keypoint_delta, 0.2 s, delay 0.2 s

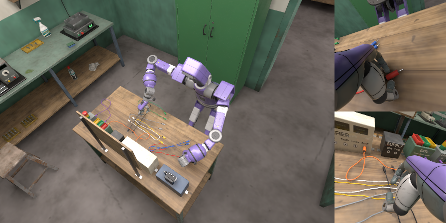R -314 1483 1049, 11 97 -21, -88 0 -47, 11, tips 17 28 106, 18 66 108, 7 44 74, -10 40 66. L 55 1612 676, 12 99 -2, -11 -1 -99, 11, tips 17 -29 106, 18 -65 107, 6 -44 74, -10 -40 66. Base. Camera 2427, -6 81 58, 100 8 0

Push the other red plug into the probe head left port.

R500500500504500502496500498t500499500i500500500m500500499r500501499 L500501500501500508500500492t500496500i500506500m500500500r500500500
